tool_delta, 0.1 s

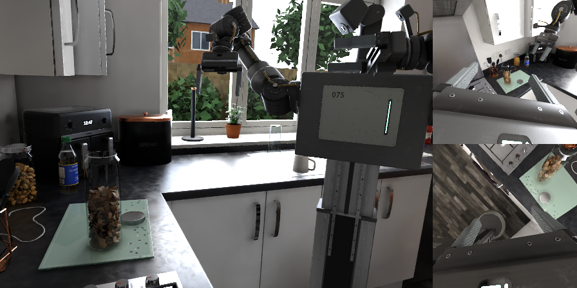R 5 37 968, -6 91 -42, -98 2 19, 110. L 261 -56 713, -97 7 23, 24 35 91, 110. Camera 473, 1 20 98, 100 -4 0

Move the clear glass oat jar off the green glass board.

R510519514498499504500 L500500501
